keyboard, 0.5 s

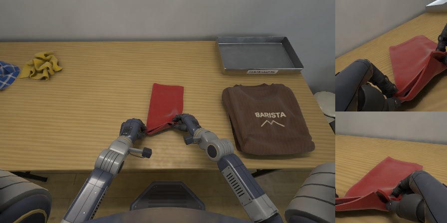R 26 649 296, -62 77 15, -1 -19 98, 0, tips 14 52 123, 16 66 125, 6 46 64, -10 43 56, -22 42 51. L -103 650 280, 25 92 30, 0 31 -95, 0, tips 15 -36 125, 22 -51 126, 7 -49 126, -12 -47 122, -28 -49 109. Base. Head 0 60. Camera 1483, 0 87 50, 100 0 0

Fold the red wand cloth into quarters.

R> d5 f2 s19 q11 L> f2 s4
